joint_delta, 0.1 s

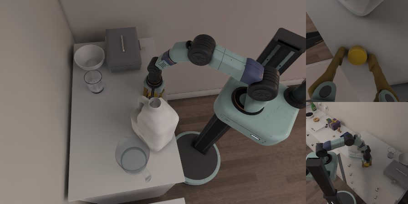R joints 76 68 76 0 36 -90, 144 -347 17, 0 0 -100, 24 -97 0, 62. Torso joints 922. Camera 558 -91 832, -42 -25 -87, -58 81 4

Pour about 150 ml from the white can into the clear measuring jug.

R499505489500507501500
